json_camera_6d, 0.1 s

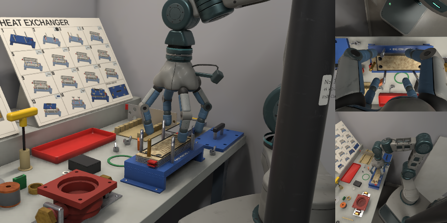R 16 37 909, -6 96 26, -96 2 -28, 99, tips 0 -59 157, 59 0 157, 0 59 157, -60 0 157. Base. Camera 369, 5 -96 -26
{"arm": {"position": [0.016, 0.037, 0.909], "rotation": [0.272, 0.267, -0.925, -0.961, 0.019, -0.277], "gripper": 0.099, "thumb": [0.000, -0.059, 0.157], "index": [0.059, 0.000, 0.157], "middle": [0.000, 0.059, 0.157], "ring": [-0.060, 0.000, 0.157]}, "base": [0.000, 0.000, 0.000]}

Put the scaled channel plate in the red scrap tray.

{"arm": {"position": [0.016, 0.062, 0.916], "rotation": [0.273, 0.260, -0.926, -0.960, 0.015, -0.279], "gripper": 0.099, "thumb": [0.000, -0.059, 0.157], "index": [0.059, 0.000, 0.157], "middle": [0.000, 0.059, 0.157], "ring": [-0.059, 0.000, 0.157]}, "base": [0.000, 0.000, 0.000]}
